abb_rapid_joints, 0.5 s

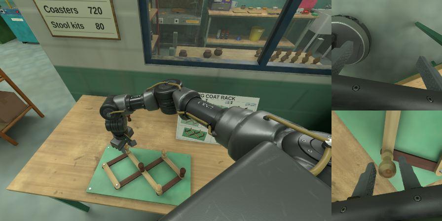R joints 73 4 -97 64 -75 -12 118, 546 -64 90, 0 0 -100, -53 85 0, 39. L joints 94 74 -122 125 -66 -15 -125, 331 450 163, 0 0 -100, 99 13 0, 110. Torso joints 890. Base. Camera 119 -42 767, 59 -36 -72, -52 -85 0
T_ROB_R: MoveAbsJ [72.9,4.0,-97.4,64.4,-74.8,-11.7,117.9], vmax, fine, tool0;
T_ROB_R: g_MoveTo 39.4;
T_ROB_L: MoveAbsJ [93.6,73.9,-122.0,125.4,-65.7,-15.3,-124.8], vmax, fine, tool0;
T_ROB_L: g_MoveTo 110.0;
Set_torso [890.2];
Set_base [0.0,0.0,0.0];

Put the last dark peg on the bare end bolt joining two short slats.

T_ROB_R: MoveAbsJ [78.3,4.4,-102.4,69.5,-73.5,-6.4,123.5], vmax, fine, tool0;
T_ROB_R: g_MoveTo 47.4;
T_ROB_L: MoveAbsJ [93.6,73.9,-121.9,125.4,-65.8,-15.3,-124.8], vmax, fine, tool0;
Set_base [0.1,0.0,0.0];
